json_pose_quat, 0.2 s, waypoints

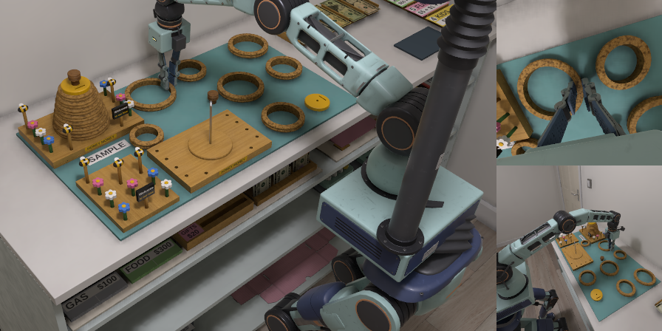R 735 65 37, 7 0 -100, 0 -100 0, 14. Base. Camera -430 917 1021, 52 -53 -67, -68 -73 5
{"arm": {"position": [0.735, 0.065, 0.037], "rotation": [0.000, 0.999, -0.002, 0.035], "gripper": 0.014}, "base": [0.000, 0.000, 0.000]}

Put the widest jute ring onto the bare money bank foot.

{"arm": {"position": [0.735, 0.065, 0.047], "gripper": 0.000}}
